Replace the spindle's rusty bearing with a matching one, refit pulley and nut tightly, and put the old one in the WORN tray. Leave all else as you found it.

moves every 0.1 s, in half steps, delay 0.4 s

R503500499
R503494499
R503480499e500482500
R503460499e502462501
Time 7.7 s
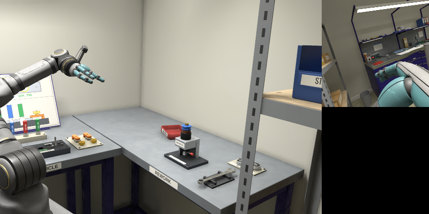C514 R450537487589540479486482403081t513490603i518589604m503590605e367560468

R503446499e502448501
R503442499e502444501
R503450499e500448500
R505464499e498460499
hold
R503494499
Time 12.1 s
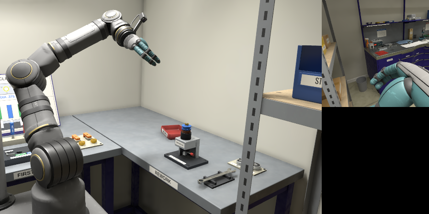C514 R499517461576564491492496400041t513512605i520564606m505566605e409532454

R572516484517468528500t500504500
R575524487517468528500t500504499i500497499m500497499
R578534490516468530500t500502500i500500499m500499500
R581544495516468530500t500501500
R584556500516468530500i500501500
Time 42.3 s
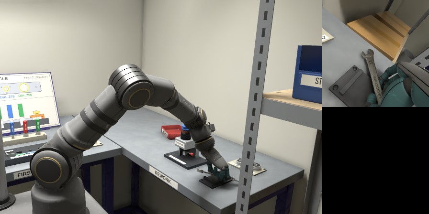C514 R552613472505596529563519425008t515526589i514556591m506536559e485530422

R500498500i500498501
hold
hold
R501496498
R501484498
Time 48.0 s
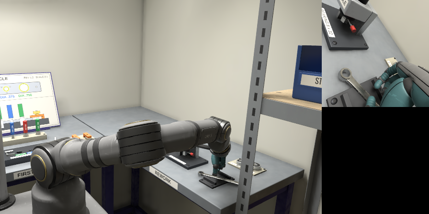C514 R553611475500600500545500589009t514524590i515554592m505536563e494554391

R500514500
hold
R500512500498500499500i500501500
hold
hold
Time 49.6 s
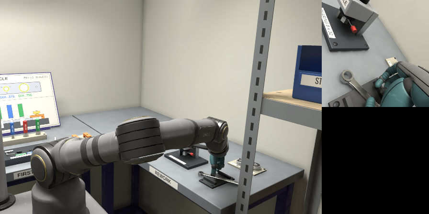C514 R551610476501600500548500588013t514522590i514558592m505536563e493551391

R493518504
R498516501
R500516500
R500514500
hold
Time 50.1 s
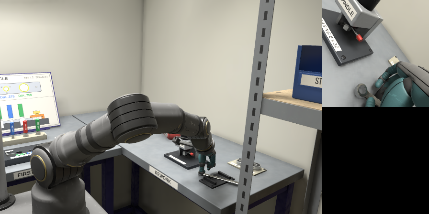C514 R544612479501600500561500579012t514522590i514557592m505536563e488542395

hold
hold
hold
R502500501t500504500i500495500
hold
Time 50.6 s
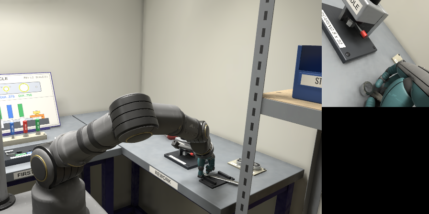C514 R544615479500600499561500579012t514522590i514557592m505536563e489542396

Rt500504500i500495500
R500500500i500495500
Rt500502500i500495500
Ri501495500
Rt501501499i501497498m500500499
Rt501509495i502491494m500500498
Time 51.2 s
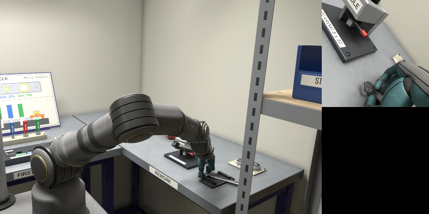C514 R544615479500600500561500579007t514525590i515553592m505536563e489542396

Rt502516491i503485489m500500497
Rt502517491i503485490m500500497
R499500502500496500500t503519490i503484491m500500497
R497498503501490498500t502517491i502487494m500500497
R494498505501484498500t502514493i502490496
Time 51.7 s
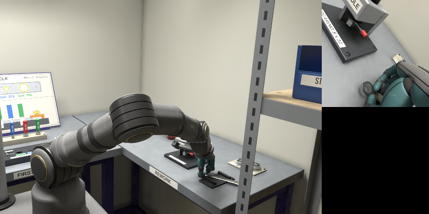C514 R544615479500600500561500579003t515527590i516548591m505536561e489542396

R492500506500480500500t501511494i501493497m500500497
R491500508500478500500t502508495i501496498
R491500508500478500500t501506496i500498500m500501500
R494496505501482504500t501504497i500500501m500500502
R499490502501490511500i500499500
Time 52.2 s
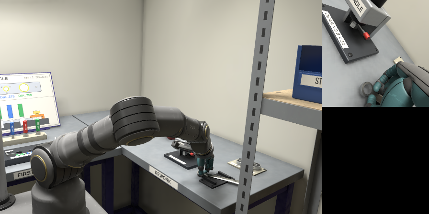C514 R543615480501600500556500583002t514527591i516546590m505536557e489543395

R502484501501496517500m500500502
R502482501503498520500i500496498m500500502
R502482501503498520500t500505498i501495498
R504482499502498521500
R505482497502498521500
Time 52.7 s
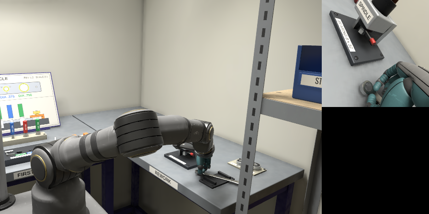C514 R542614481497600500546501589003t515527590i515549592m505536557e492549392

R505480497500498521500
R506480495500496521500
R506478495500496521500
R506478495500494521500
R506476493500494521500
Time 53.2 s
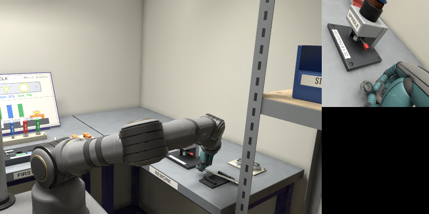C514 R542610481482598501544507590003t515527590i515549592m505536559e495554393

R504478495500494521500
R504478495500494521500
R504482495499496516500
R503488497
hold
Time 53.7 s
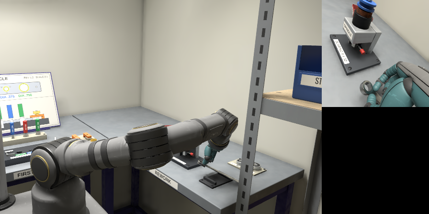C514 R542606480467595500539513591003t515527590i515549592m505536559e497557396

hold
hold
R501500498498490501500
R501500498496480501500
R499500498493472502500
R499498498493470502500
